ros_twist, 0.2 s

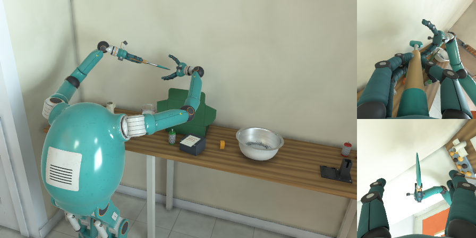R 660 -185 416, 32 94 -9, -49 8 -87, 126, tips 0 -75 145, 12 74 147, -12 74 147. L 599 -20 459, 45 -82 -36, -75 -57 34, 11, tips 0 15 145, 12 -14 146, -12 -13 146. Base. Camera -1167 -846 1027, 85 27 -45, 32 -95 3

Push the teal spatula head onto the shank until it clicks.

right_twist: {linear: {x: -0.002, y: 0.002, z: -0.006}, angular: {x: -0.06, y: 0.00, z: 0.00}}
right_gripper: {position: 0.126}
right_thumb: {thumb_x: 0.000, thumb_y: 0.000, thumb_z: 0.000}
right_index: {index_x: 0.000, index_y: 0.000, index_z: 0.000}
right_middle: {middle_x: 0.000, middle_y: 0.000, middle_z: 0.000}
left_twist: {linear: {x: 0.003, y: 0.151, z: 0.009}, angular: {x: 0.05, y: 0.01, z: 0.13}}
left_gripper: {position: 0.000}
left_thumb: {thumb_x: 0.000, thumb_y: 0.000, thumb_z: 0.000}
left_index: {index_x: 0.000, index_y: 0.000, index_z: 0.000}
left_middle: {middle_x: 0.000, middle_y: 0.000, middle_z: 0.000}
cmd_vel: {linear: {x: 0.000, y: 0.000}, angular: {z: 0.00}}
